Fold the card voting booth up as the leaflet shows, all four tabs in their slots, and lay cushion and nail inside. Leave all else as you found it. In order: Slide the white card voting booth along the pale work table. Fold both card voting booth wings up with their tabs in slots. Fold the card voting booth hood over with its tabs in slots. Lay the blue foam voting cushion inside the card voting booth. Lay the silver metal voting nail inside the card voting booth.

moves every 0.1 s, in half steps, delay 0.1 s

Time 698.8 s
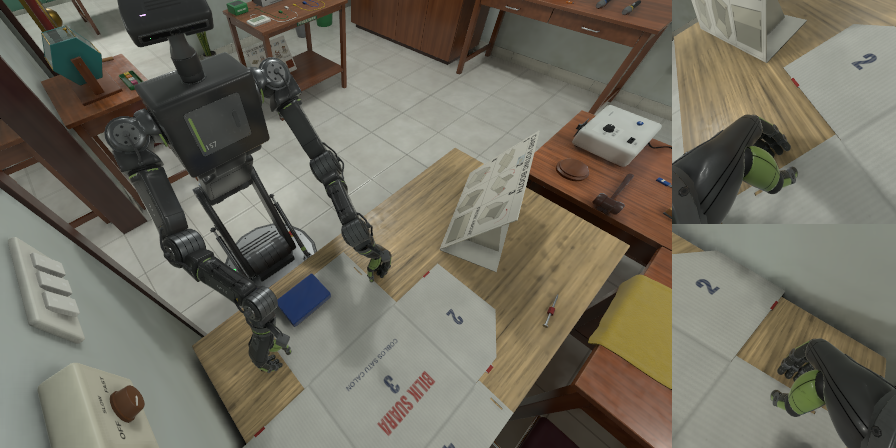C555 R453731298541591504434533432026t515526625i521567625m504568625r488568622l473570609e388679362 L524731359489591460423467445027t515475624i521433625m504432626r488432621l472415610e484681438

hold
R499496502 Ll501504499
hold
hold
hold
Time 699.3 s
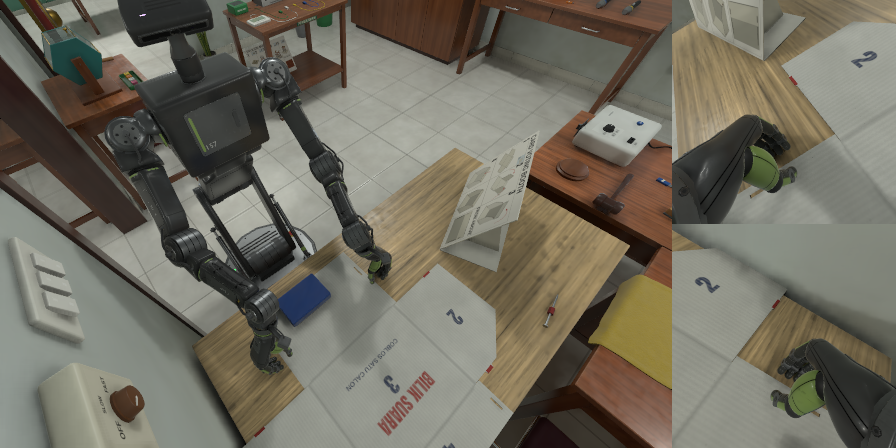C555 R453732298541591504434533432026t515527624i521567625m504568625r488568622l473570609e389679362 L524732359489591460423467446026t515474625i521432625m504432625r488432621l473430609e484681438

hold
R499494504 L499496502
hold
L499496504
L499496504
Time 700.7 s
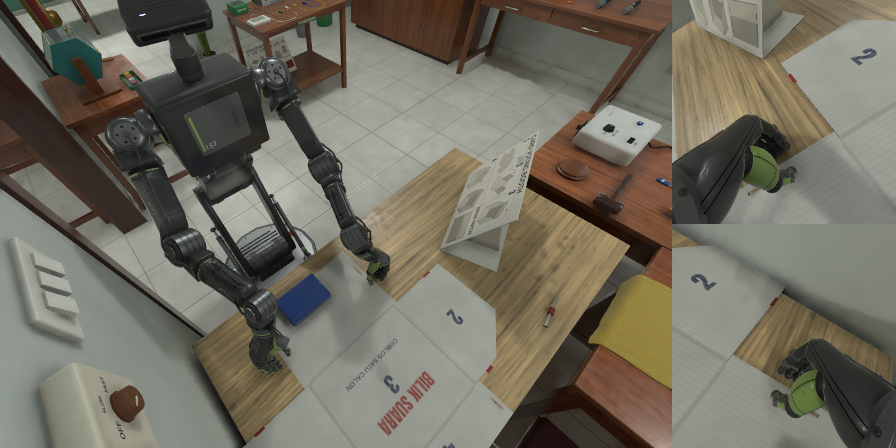C555 R451734299541591504434532432026t515527624i521567625m504567625r488566621l473570609e388680362 L523733359490591460423467445025t515474625i521432625m504434625r488434620l473430609e483681437

R499512502r499502501 L496516501
R501512504r499503501 L496518501r499497502
Rr499504502 L494516500m499497502r499496503
Rr499505502 Lm499495502r499494503
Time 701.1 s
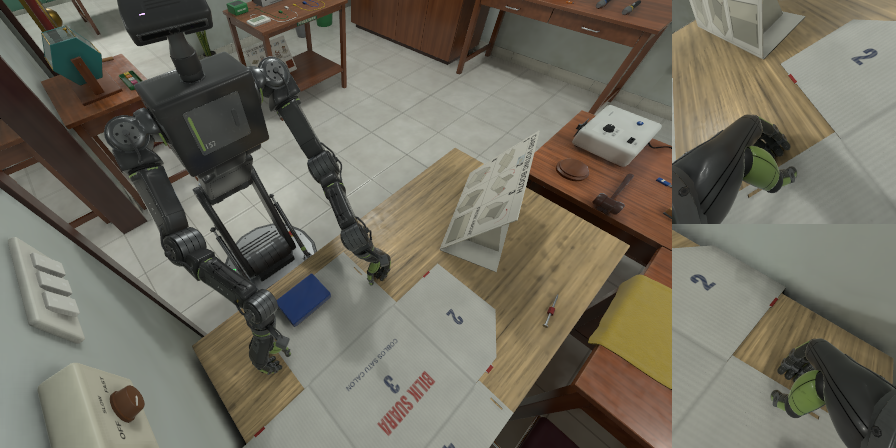C555 R451734299541591503434532432025t515527624i521567625m504566625r488565620l473570609e388680362 L523733359490591461423468445025t515474625i521432625m504435624r488435620l473430609e483680436

Rm499502501 Lr499494503
Rr499506502 Lm500494502r499493503
R504508508m499503501r499507503 L490512499
R506504513 L485506495m500494502r499492504
R510502516m500503501r499507503 L482504492
R513506519m501500500 L482506492m500497501r499494503
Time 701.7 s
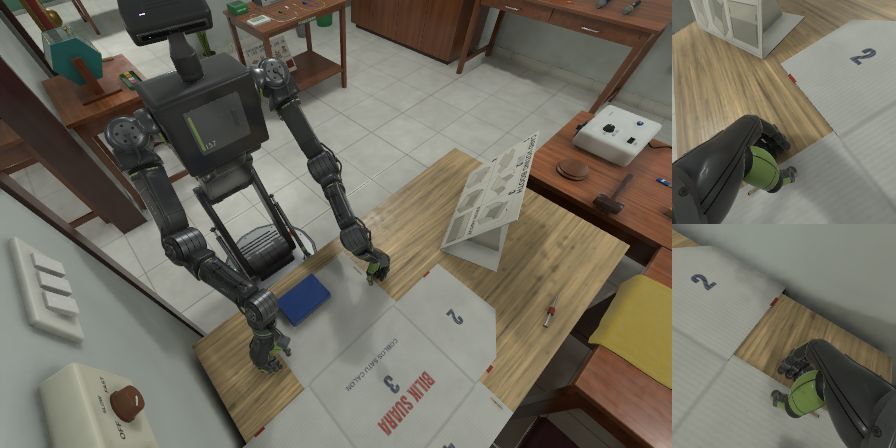C555 R452733300540591504434532432026t515527624i521567625m503569626r487569622l473570609e388680363 L522732358490591461423468445027t515474625i521432625m504430626r487431622l473430609e483680435

R515506519m501499500 L482510492
R515508519 L482510492m500502499
R516508522501502498500m500499500r499503501 L491510495497500501500m500503499r500497501
R518506529503506497500r499502501 L504508501497504501500m500503499r500498501
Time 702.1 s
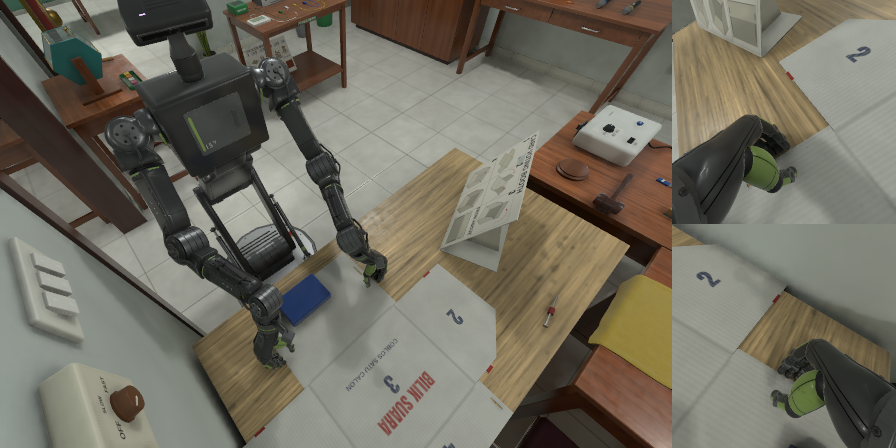C555 R455733302540591503433532432027t515527624i521567625m504570626r487570622l473570609e390681364 L520732356490592461423468446027t515474625i521432625m504429626r487430623l473430609e482680434

R524504543503510497500m500497499r499501501 L523504507497508501500m500503499r500498500
R531502560501512498500m500494499 L539500515497514501500m500504499
R534500572501516498500m500492498r500499500 L548500520497516501500m500505499
R532498577501518496500m500491498r500498500 L548498520497518501500m500507499r500499500
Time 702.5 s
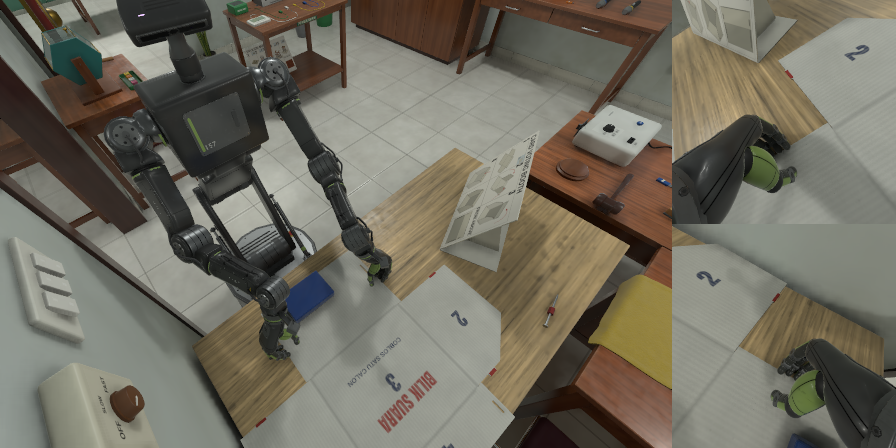C555 R459733310540591500428531438029t515527624i521567625m504573627r487572623l473570609e393683369 L526732358487592462419468451028t515474625i521432625m504428626r487429623l473430609e486679437

R528500576503520497500m500489497r500497499e517512531 L545498517497520501500
R524500577503520497500m500488497r500496499e517510531 L540498513497522501500m501509499r500501500
R520500576501520496500m499487496r500496499e514510530 L534500511497522501500m501510498r500503499
R515498576501522496500m499487496r501495499e508506520 L528500511497522503500m501511497
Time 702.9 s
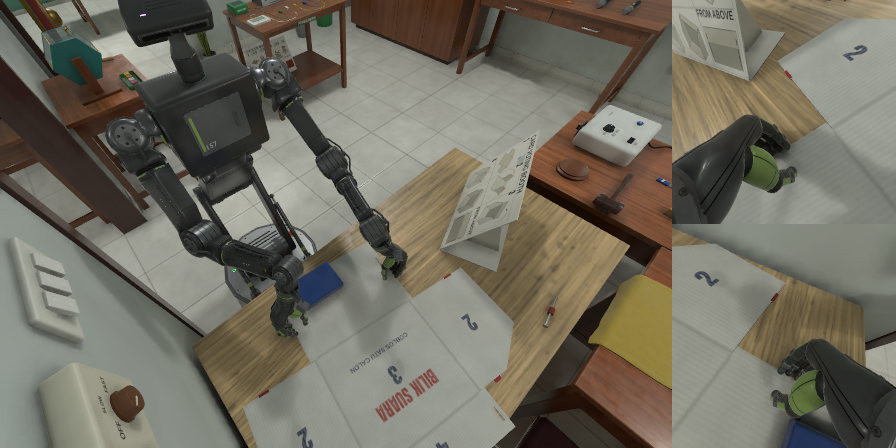C555 R463733325540591494420532449028t515527624i521567625m504573627r487571622l473570609e396686375 L537732362482591464412468464029t515474625i521432625m504427627r487429623l473430609e492678441

R513498578503522497500m500486496e505504510 L520500509499522504500m500512497
R509498576503522497500m501486495r501495499e506504508 L515500505499522502500m500512496
R506498573501522496500m501485495e504504508 L506500502499522502500m500513496r500503499
R503498570501520496500e503504511 L499500502497522501500m500514495
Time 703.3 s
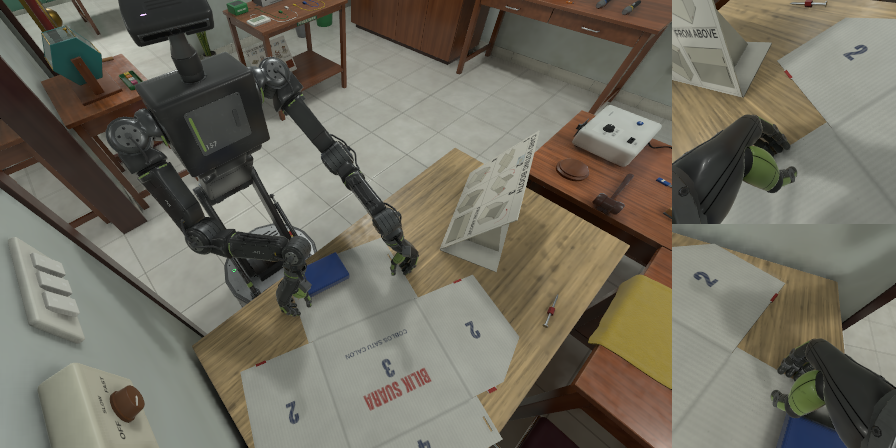C555 R464733341538591486412531465027t515527624i521567625m504571626r488569622l473570609e395688377 L544732365475592468407468480028t515474625i521432625m504428627r487430622l473430609e495676443

R496498553503514497500m500485495r500495499e498506512 L500500500497516503500m500515495r501503499
R488496530503508497500m501485494 L504500499499510504500m500516495
R485492508501504496500m501485494r500497499 L508494501m501515495r501503500
R482486498m501488495r500501500 L513486500m501513495r500500501
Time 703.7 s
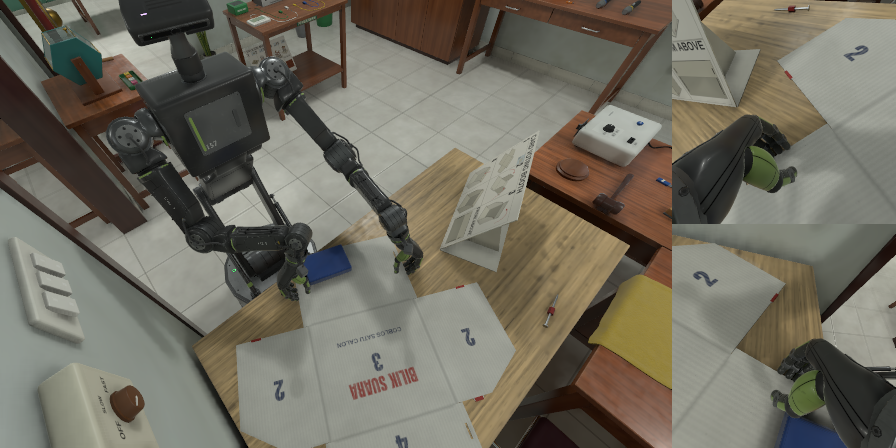C555 R461733348537591484410532472025t515527624i521567625m504565624r488565621l473570609e393690378 L546732365472591470406468488025t515474625i521432625m504434625r488433621l473430609e497675444

R482468492r500503500e484496478 L517470499m501509496
R483450488m500497499e481462429 L518450495m500504498r499499500
R481448488m500508504e479438403 L518446495m500493503
R479454487m500511505e481436416 L516450495m500489504r500499500
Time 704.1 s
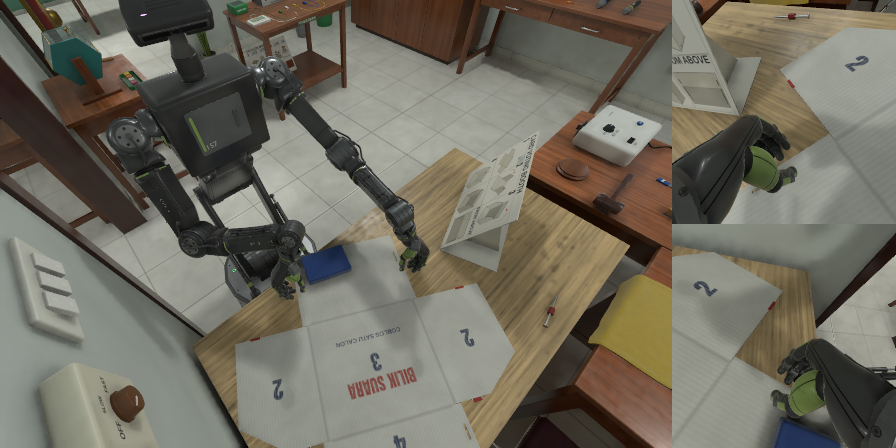C555 R458725346538591483410533472020t515527624i521567625m504556621r488567621l473570609e389683366 L550724365472591470406467489020t515474625i521432625m504444621r487433622l473430609e500670442

R486470491m500510503e491456451 L509468499
R494486498 L502484501m500495502
hold
hold
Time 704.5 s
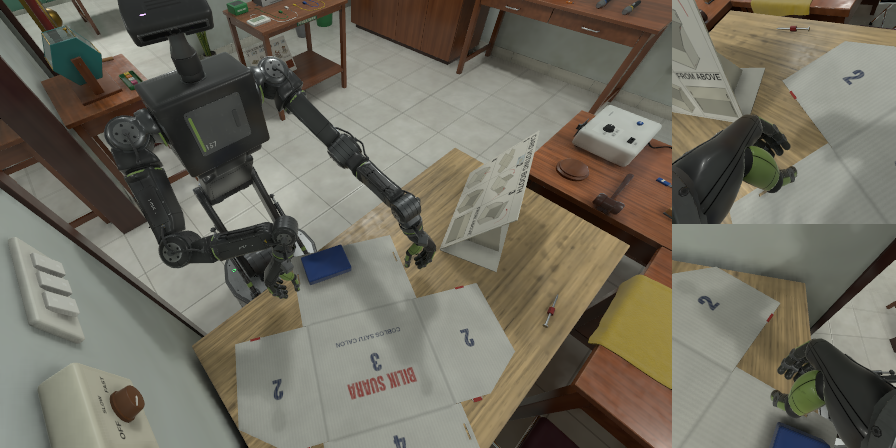C555 R456720344538591483410533472026t515527624i521567625m504567625r488568621l473570609e387678360 L553719364472591470406467489025t515473625i521432625m504433625r488432622l473430609e501668441

hold
hold
R496498499
L496496501
hold
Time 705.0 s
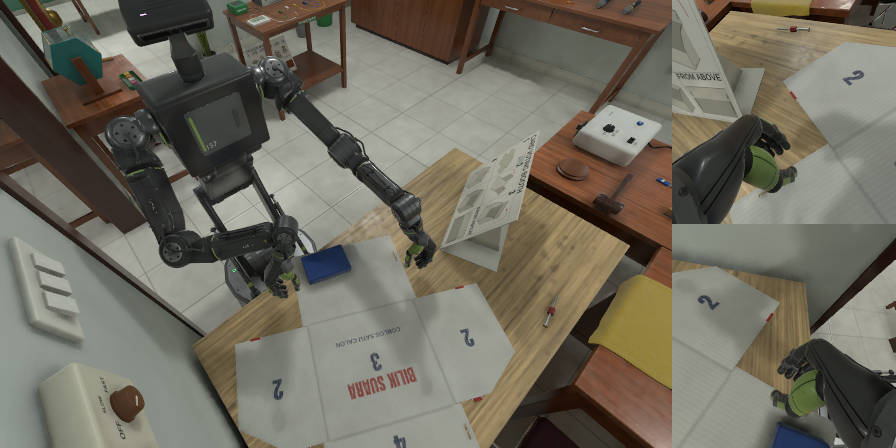C555 R456720344538591484410533472026t515527624i521567625m504568625r488568621l473570609e387678360 L553719364472591470406467489026t515473625i521432625m504433626r488432622l473430609e501668441

hold
hold
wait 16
B500502499
B502508493
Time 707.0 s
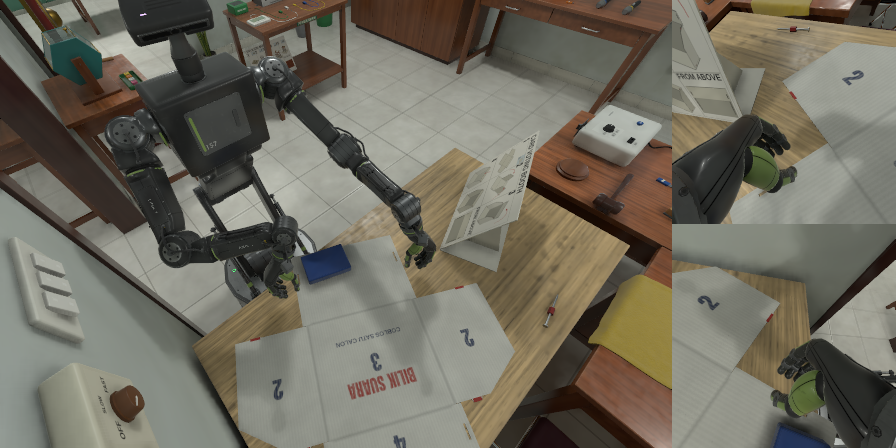C555 R456720344538591484410533473026t515527624i521567625m504568625r488568621l473570609e387678360 L552719363472591470406467489026t515473625i521432625m504433626r488432622l473430609e501668441

L497498503 B504517484
B507528476
B509537468
B512545461
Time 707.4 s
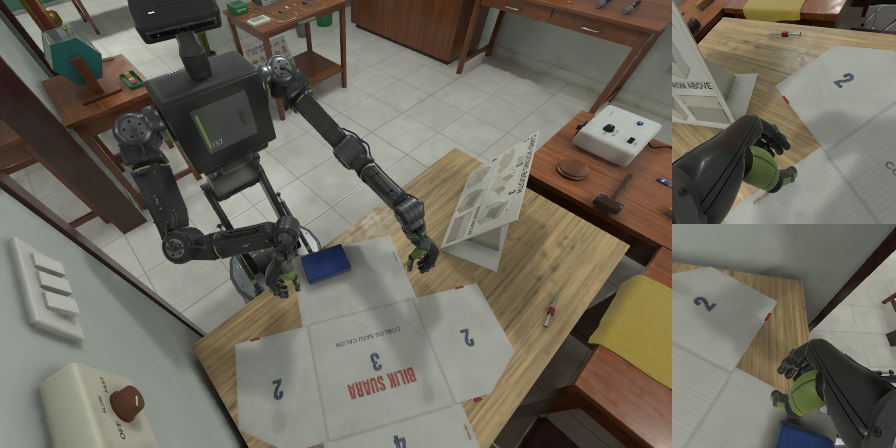C555 R459720345537591481408533480026t515527624i521567625m504568625r488568621l473570609e391678365 L556719357469591473406467497026t515473625i521432625m504433626r488432622l473430609e510668439

R501498503 B514551455
B515556451
B516558448
B516559447
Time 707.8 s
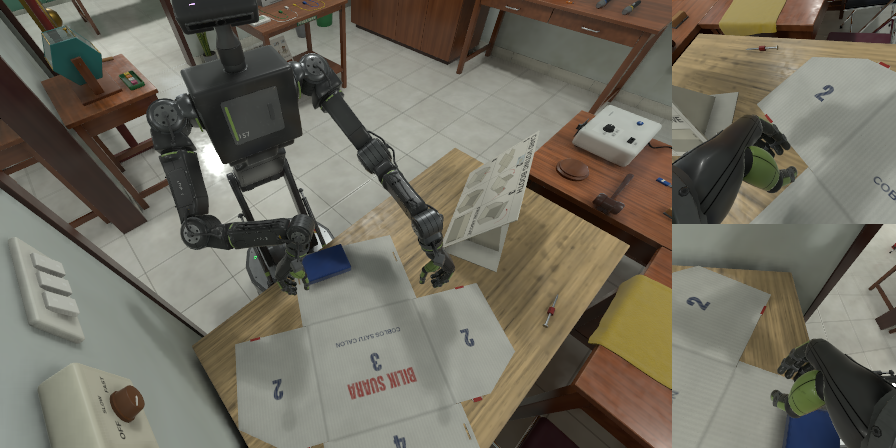C555 R465720346534591476406533492026t515527624i521567625m504568625r488568621l473570609e401678376 L563719345466591477406467509026t515473625i521432625m504433626r488432622l473430609e529668431

B516558448
B515555451
B513551456
L496496501 B511545461
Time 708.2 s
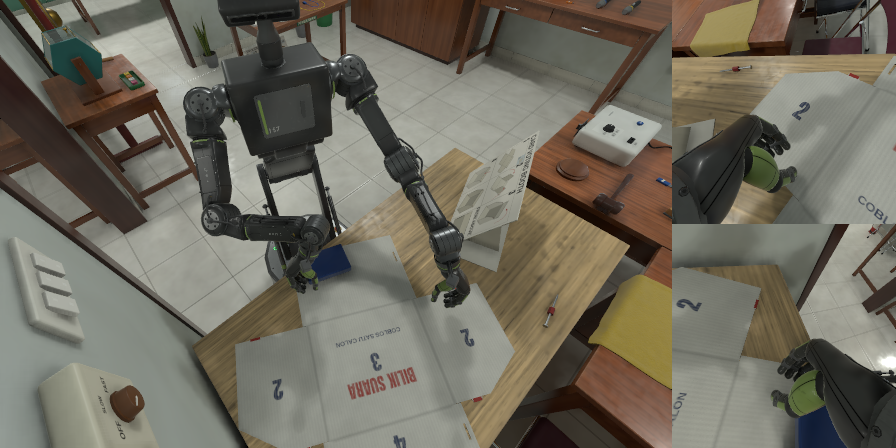C555 R471720346530591471406533507026t515527624i521567625m504568625r488568621l473570609e412678386 L568720330463591482409467523026t515473625i521432625m504433626r488432622l473430609e547668421

B509536468
B507527475
B504518484
B502508493
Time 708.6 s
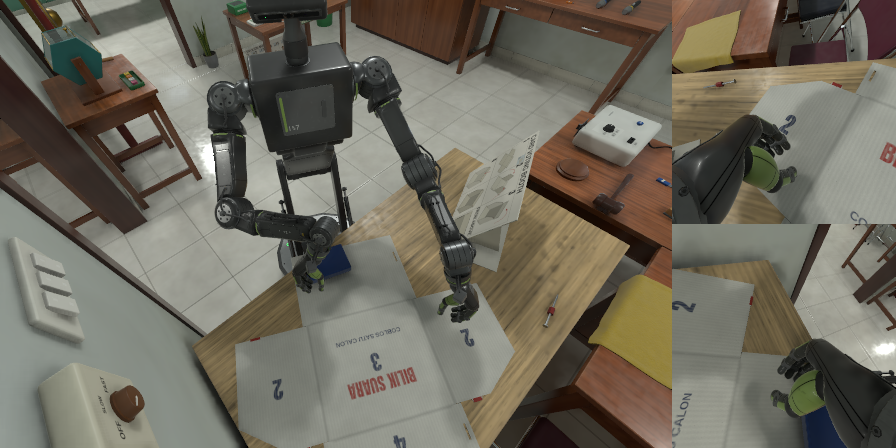C555 R474720346527591469407533514026t515527624i521567625m504568625r488568621l473570609e418678390 L570720322461591485411467531026t515473625i521432625m504433626r488432622l473430609e556668414

hold
hold
hold
hold
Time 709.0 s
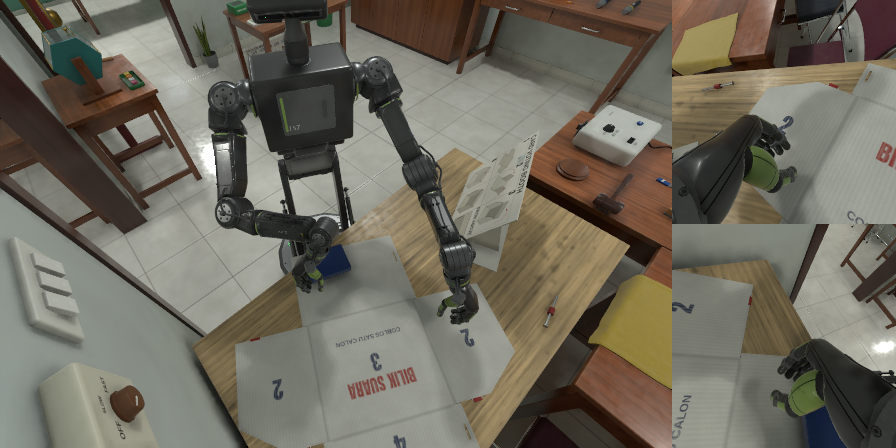C555 R474720346528591469407533514026t515527624i521567625m504568625r488568621l473570609e418678390 L569719322462591485411467530026t515473625i521432625m504433626r488432622l473430609e556668414

hold
hold
hold
hold
R478498489500496500500 L513496517500494500500
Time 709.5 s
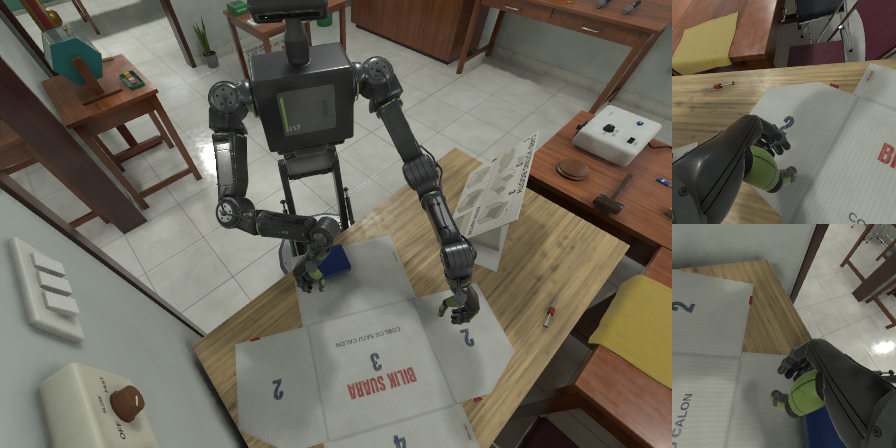C555 R474720346527591469407533514026t515527624i521567625m504568625r488568621l473570609e419678390 L569719322461591485411467530026t515473625i521432625m504433626r488432622l473430609e556668414

R458498474500490500500 L534498532500486500500
R439498462500486500500 L553500544500480500500
R427498453500484500500 L563498552500476500500
R418500449500482500500e430476495 L570498558500474500500
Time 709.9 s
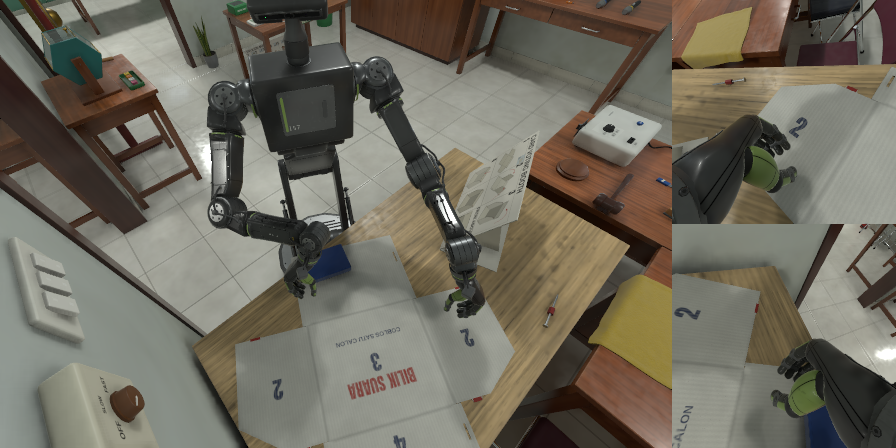C555 R464720339530591471406533507026t515527624i521567625m504568625r488568621l473570609e408676389 L579720329463591481408467520026t515473625i521432625m504433626r488432622l473430609e563672421

R415500445500480500500 L573498561500472500500
R413498445500480500500 L575498562500472500500
R415498445500482500500 L573500561500474500500
R413498443500482500500 L566502555500476500500
